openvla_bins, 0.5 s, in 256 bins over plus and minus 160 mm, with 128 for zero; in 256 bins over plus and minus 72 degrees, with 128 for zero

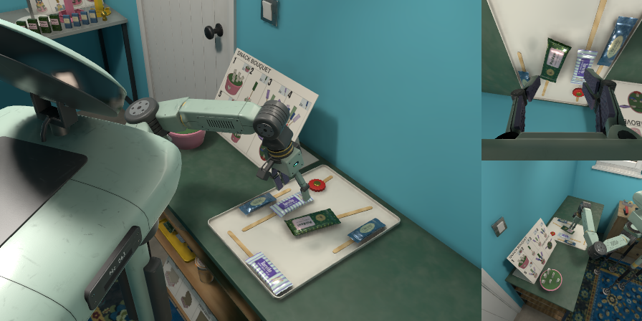R 140 75 1187, 29 68 67, -65 -38 66, 76. Base. Camera 923, 0 -79 -61

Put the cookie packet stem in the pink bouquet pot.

158 152 140 137 150 147 161 128 128 128
